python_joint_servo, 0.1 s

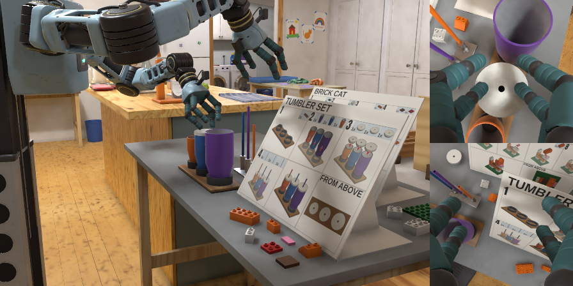R joints 80 53 -63 101 -100 73 -79, 584 -172 338, 49 35 -80, 58 -82 0, 84, tips 19 -50 131, 19 51 131, -19 50 131, -19 -50 131. L joints 42 38 -54 117 -124 66 -88, 469 16 179, 32 -56 -77, -87 -50 0, 31, tips 18 24 131, 19 -24 131, -19 -24 131, -19 24 131. Torso joints 730. Base. Camera 272 -1247 386, 16 96 -21, 99 -17 -1
right.servo_j([1.388, 0.919, -1.105, 1.770, -1.745, 1.272, -1.370])
right.gripper.move(0.084)
right.move_thumb(0.019, -0.050, 0.131)
right.move_index(0.019, 0.051, 0.131)
right.move_middle(-0.019, 0.050, 0.131)
right.move_ring(-0.019, -0.050, 0.131)
left.servo_j([0.727, 0.671, -0.941, 2.043, -2.160, 1.156, -1.535])
left.gripper.move(0.031)
left.move_thumb(0.018, 0.024, 0.131)
left.move_index(0.019, -0.024, 0.131)
left.move_middle(-0.019, -0.024, 0.131)
left.move_ring(-0.019, 0.024, 0.131)
torso.move(0.730)
base.move(0.000, 0.000, 0.000)

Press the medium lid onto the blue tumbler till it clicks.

right.servo_j([1.390, 0.918, -1.104, 1.769, -1.744, 1.274, -1.370])
right.gripper.move(0.085)
right.move_middle(-0.019, 0.051, 0.131)
right.move_ring(-0.019, -0.051, 0.131)
left.servo_j([0.707, 0.665, -0.935, 2.035, -2.173, 1.151, -1.547])
left.gripper.move(0.032)
left.move_middle(-0.019, -0.024, 0.132)
